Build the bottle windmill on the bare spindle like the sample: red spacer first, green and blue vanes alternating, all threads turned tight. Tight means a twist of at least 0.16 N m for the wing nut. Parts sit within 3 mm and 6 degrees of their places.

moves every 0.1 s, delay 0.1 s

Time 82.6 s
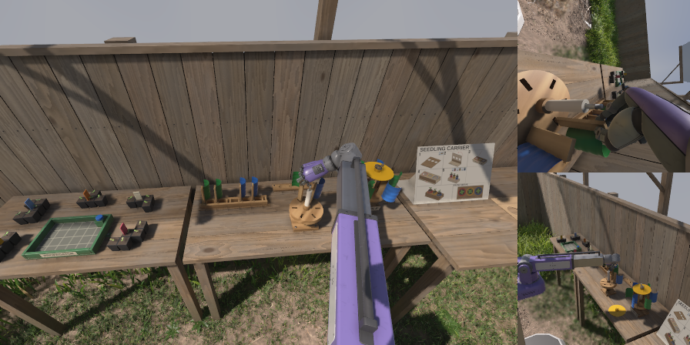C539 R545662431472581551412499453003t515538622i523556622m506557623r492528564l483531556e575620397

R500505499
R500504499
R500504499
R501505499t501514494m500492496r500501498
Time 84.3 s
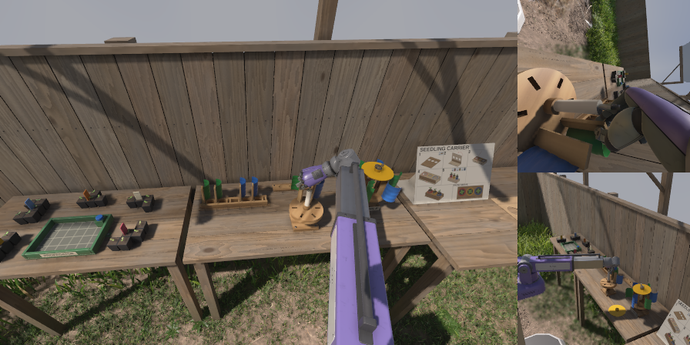C539 R545668431472581552412499453003t515538622i523556621m507556622r492529563l483531556e575625397

R503499500500507500500
R505499501500514500500
R506498501500518500500
R506498501500519500500t503515494i499495498
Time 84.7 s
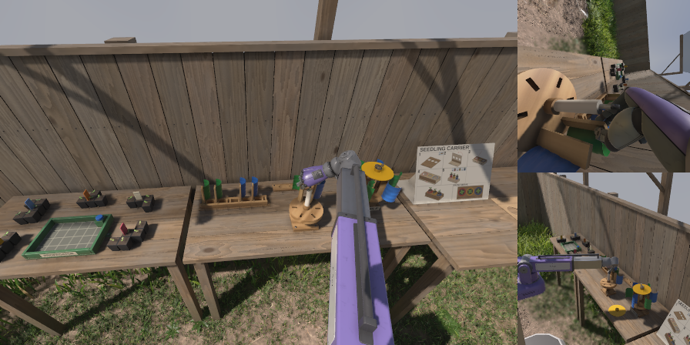C539 R546668432478581554407499464003t515538622i523556621m507556622r492529563l483531556e575625394

R506499501501519500500
R506499500501519500500
R507499500501519500500
R507499499500519500500
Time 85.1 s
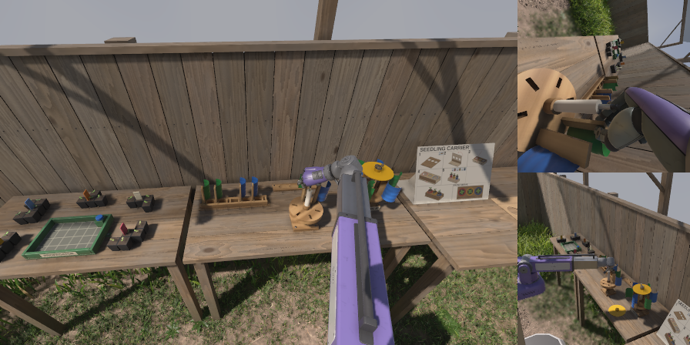C539 R550668432493581558401499490004t515538622i523556621m507556622r492529563l483531556e574625386

R506499499500519500500
R506499499500519500500
R506499498501519499500
R506499498501519500500
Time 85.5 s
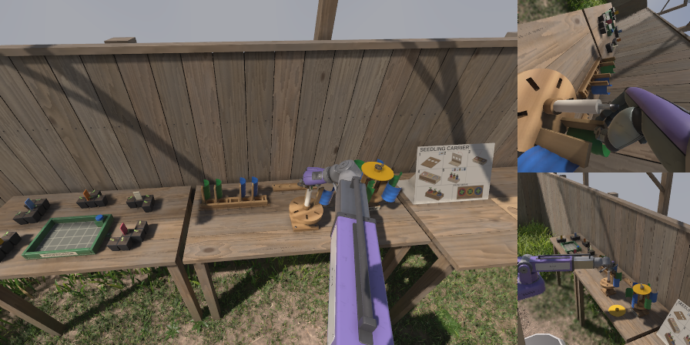C539 R553668432511581558402499519004t515538622i524556621m507556622r492529563l483531556e569625377

R506499497500518500500
R506499497500516500500
R504499497500513499500
R503499498500510500500
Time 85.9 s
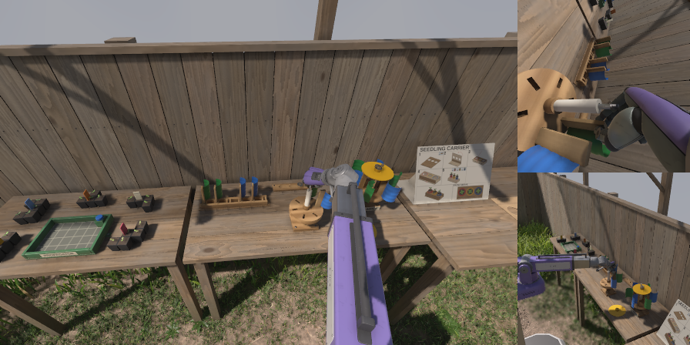C539 R556668432522581554408499539004t515538622i524556621m507556622r492529563l483531556e566625372

R502499499501506500500
R501499499
hold
hold
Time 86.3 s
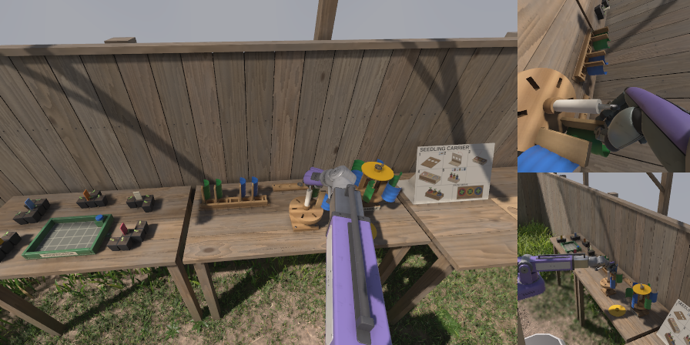C539 R556668431526581553411499546004t515538622i524557621m507556622r492529563l483531556e563625370

Rt501511496i499496499m499494497
Rt500504499i500499500m500498499r500500499
Rt500499500i500501500m500501500r500500499
Rr499500500
Rt500499500i500501500m500501500r499500500
Rt500499500i500501500r500500499
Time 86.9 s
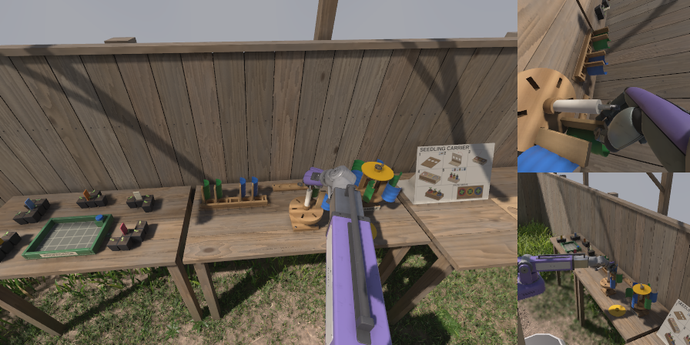C539 R556668431526581553411499546007t515536622i524558622m507558623r492529564l483531556e563625370

Rt500497500i500503500m500503500r501500500
Rt500493500i500507501m500507500r500500503l500500504
Ri500508501l500500509
Ri500507501m499505500r499501509l500500506
Rl500501509
